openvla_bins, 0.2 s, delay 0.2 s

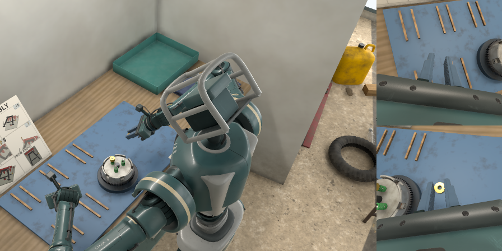R -253 37 1706, -76 35 54, 16 -71 69, 20. L -459 248 1425, -39 9 92, 87 -30 39, 21. Base. Camera 2233, 9 -69 -72

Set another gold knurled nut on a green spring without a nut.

122 147 97 129 120 119 32 128 128 128 128 128 128 48 128 128 128
